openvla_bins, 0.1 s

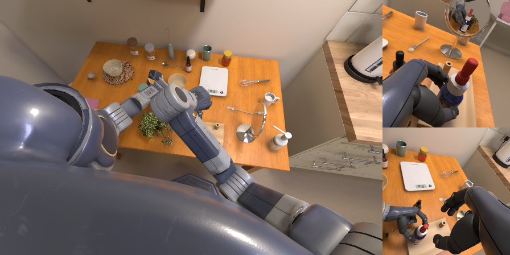R 7 -84 580, -10 25 96, 75 -61 24, 44, tips 15 18 124, 24 76 125, 6 77 125, -10 40 66, -21 40 59. L 15 -28 788, 30 93 20, -93 33 -14, 37, tips 15 -19 124, 24 -71 125, 6 -71 125, -10 -43 56, -22 -42 50. Base. Head 22 66. Camera 783, 0 -41 -91

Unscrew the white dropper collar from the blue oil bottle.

129 131 148 121 131 122 114 127 128 128 128 129 128 128 128 128 128 128 128 128 128 128 128 128 128 128 128 128 60 128 128 128 128 128 128 128 128 128 128 128 128 128 128 128 128 128 128 128 128
